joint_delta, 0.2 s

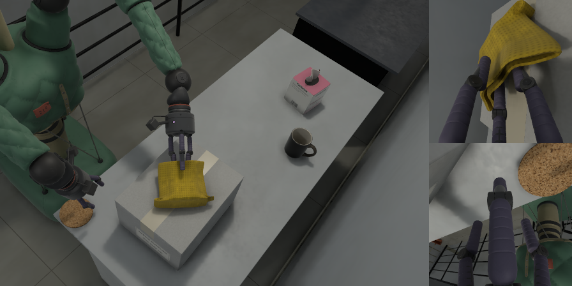R joints 5 32 19 79 -3 48 4, 602 -169 109, 4 31 -95, -13 -94 -31, 67. L joints -2 24 52 44 65 27 48, 778 25 236, 65 -62 -43, -75 -48 -45, 31. Torso joints 133. Camera 1076 -389 1124, -26 50 -83, 77 63 14

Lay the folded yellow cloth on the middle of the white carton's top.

L518482519531482493494469
